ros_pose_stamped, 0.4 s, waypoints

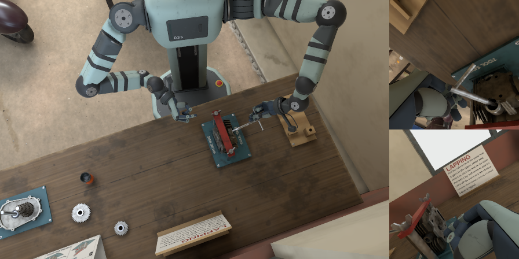R 377 -15 101, 28 95 -17, 96 -29 -1, 0, tips 17 37 67, 15 40 104, 5 37 62, -8 34 55. L 431 194 135, 18 -94 -28, 54 -14 83, 0, tips 13 -52 97, 18 -36 103, 4 -24 95, -9 -37 47. Base. Camera 834 -45 1335, -31 2 -95, 13 99 -2
right_pose: {position: {x: 0.3774, y: -0.0154, z: 0.1007}, orientation: {x: -0.615, y: -0.453, z: -0.514, w: 0.390}}
right_gripper: {position: 0.0000}
right_thumb: {thumb_x: 0.0174, thumb_y: 0.0372, thumb_z: 0.0673}
right_index: {index_x: 0.0147, index_y: 0.0401, index_z: 0.1042}
right_middle: {middle_x: 0.0051, middle_y: 0.0368, middle_z: 0.0621}
right_ring: {ring_x: -0.0081, ring_y: 0.0341, ring_z: 0.0553}
left_pose: {position: {x: 0.4311, y: 0.1941, z: 0.1351}, orientation: {x: 0.748, y: 0.281, z: -0.101, w: 0.592}}
left_gripper: {position: 0.0000}
left_thumb: {thumb_x: 0.0125, thumb_y: -0.0521, thumb_z: 0.0969}
left_index: {index_x: 0.0184, index_y: -0.0355, index_z: 0.1027}
left_middle: {middle_x: 0.0035, middle_y: -0.0244, middle_z: 0.0946}
left_ring: {ring_x: -0.0086, ring_y: -0.0368, ring_z: 0.0468}
base: {forward: 0.0000, left: 0.0000, turn_left: 0.000}

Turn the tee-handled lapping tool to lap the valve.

right_pose: {position: {x: 0.3781, y: -0.0135, z: 0.1006}, orientation: {x: -0.617, y: -0.457, z: -0.511, w: 0.386}}
right_thumb: {thumb_x: 0.0178, thumb_y: 0.0370, thumb_z: 0.0675}
right_index: {index_x: 0.0149, index_y: 0.0395, index_z: 0.1040}
right_middle: {middle_x: 0.0052, middle_y: 0.0368, middle_z: 0.0620}
right_ring: {ring_x: -0.0081, ring_y: 0.0341, ring_z: 0.0552}
left_pose: {position: {x: 0.4271, y: 0.2052, z: 0.1150}, orientation: {x: 0.799, y: -0.093, z: 0.185, w: 0.564}}
left_thumb: {thumb_x: 0.0195, thumb_y: -0.0720, thumb_z: 0.0813}
left_index: {index_x: 0.0139, index_y: -0.0212, index_z: 0.0939}
left_middle: {middle_x: 0.0028, middle_y: -0.0234, middle_z: 0.0931}
left_ring: {ring_x: -0.0085, ring_y: -0.0363, ring_z: 0.0467}
base: {forward: 0.0000, left: 0.0001, turn_left: 0.001}
